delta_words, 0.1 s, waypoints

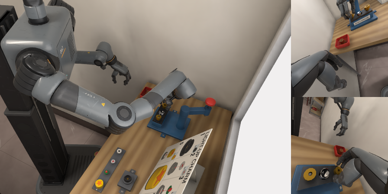R 154 849 793, 1 100 1, -49 0 87, 31, tips 17 23 124, 26 71 124, 6 71 124, -13 40 67. L -90 888 994, -10 99 -1, -99 -10 -7, 40, tips 17 -18 123, 26 -75 124, 6 -75 125, -13 -40 67. Base. Camera 932, 5 71 70, 100 -6 0

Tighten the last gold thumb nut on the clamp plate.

R right 1 cw 1 close 5t500504500i500497500m500496500r500500500 L right 0 tipright 1 open 1t500500500i500499500r500500499
